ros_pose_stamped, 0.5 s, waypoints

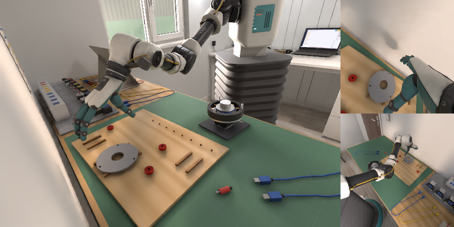R 560 -624 133, 2 -2 -100, 69 -72 3, 96, tips 15 -29 113, 21 122 114, 4 123 114, -12 123 111, -29 119 90. Base. Camera 975 -434 387, -88 -3 -48, 1 100 -9
pose: {position: {x: 0.5598, y: -0.6240, z: 0.1327}, orientation: {x: 0.927, y: 0.374, z: 0.005, w: 0.015}}
gripper: {position: 0.0960}
thumb: {thumb_x: 0.0153, thumb_y: -0.0293, thumb_z: 0.1129}
index: {index_x: 0.0209, index_y: 0.1222, index_z: 0.1136}
middle: {middle_x: 0.0042, middle_y: 0.1228, middle_z: 0.1144}
ring: {ring_x: -0.0124, ring_y: 0.1235, ring_z: 0.1110}
little: {little_x: -0.0288, little_y: 0.1194, little_z: 0.0900}
base: {forward: 0.0000, left: 0.0000, turn_left: 0.000}

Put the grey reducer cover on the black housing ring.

pose: {position: {x: 0.5640, y: -0.6234, z: 0.0701}, orientation: {x: 0.927, y: 0.374, z: 0.004, w: 0.014}}
thumb: {thumb_x: 0.0153, thumb_y: -0.0298, thumb_z: 0.1125}
index: {index_x: 0.0210, index_y: 0.1226, index_z: 0.1133}
middle: {middle_x: 0.0042, middle_y: 0.1227, middle_z: 0.1145}
ring: {ring_x: -0.0124, ring_y: 0.1230, ring_z: 0.1111}
little: {little_x: -0.0283, little_y: 0.1193, little_z: 0.0900}
base: {forward: 0.0000, left: 0.0001, turn_left: 0.000}
